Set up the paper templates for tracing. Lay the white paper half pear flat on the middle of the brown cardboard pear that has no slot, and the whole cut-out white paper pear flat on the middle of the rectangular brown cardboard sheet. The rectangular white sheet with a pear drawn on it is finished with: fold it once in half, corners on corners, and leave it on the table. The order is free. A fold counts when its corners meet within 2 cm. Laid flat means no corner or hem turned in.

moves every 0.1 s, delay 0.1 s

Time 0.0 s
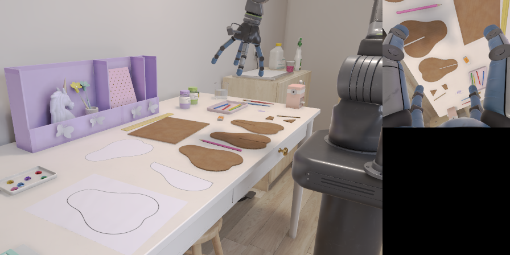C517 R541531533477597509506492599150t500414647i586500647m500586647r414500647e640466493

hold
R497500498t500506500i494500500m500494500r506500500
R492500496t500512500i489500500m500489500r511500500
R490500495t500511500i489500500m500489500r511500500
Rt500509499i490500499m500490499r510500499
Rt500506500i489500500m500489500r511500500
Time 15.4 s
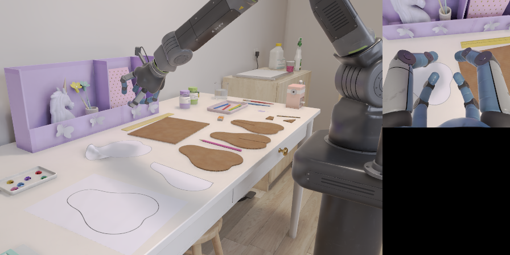C517 R449554501442564551580555523046t500469646i531500647m500531646r469500647e559467439

R459509445500509500500e474530476
R459509444500509500500i499500500r501500500
R459509444500509500500
R466508454500507500500
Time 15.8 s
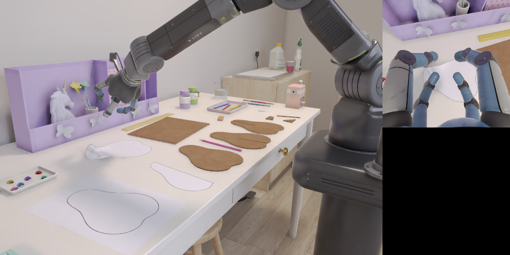C517 R437556484447564556582555515045t500469646i530500647m500530646r470500647e552475434

R480505472
hold
hold
R500500500500500500500
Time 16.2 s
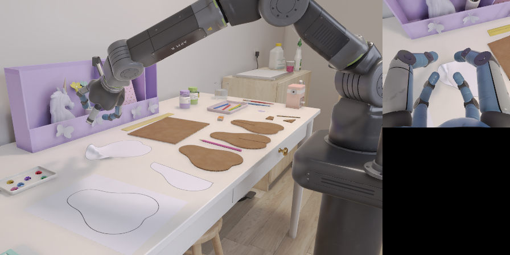C517 R430558475450564559583554511045t500469646i530500647m500530646r470500647e546484430

R500500500
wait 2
R497519505500497499500
R494539509499494499500
R492554512498492498500
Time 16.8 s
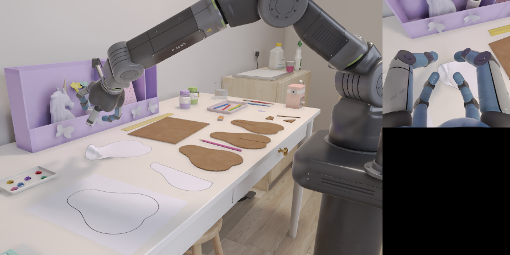C517 R430561475450564558583554513045t500469646i530500647m500530646r470500647e546484431

R492556512498491498500
R493550510498492499500
R495543508499494499500
R497531504499496500500
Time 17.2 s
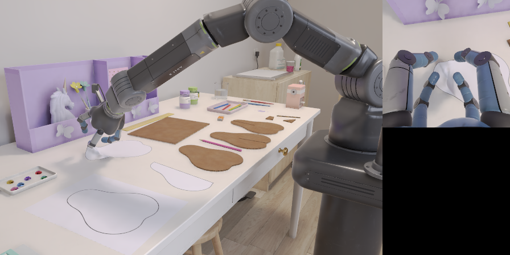C517 R427580479446566551583553520045t500470646i530500647m500530646r470500647e540492434

R499522502
R500513500
R500510500
R500507500
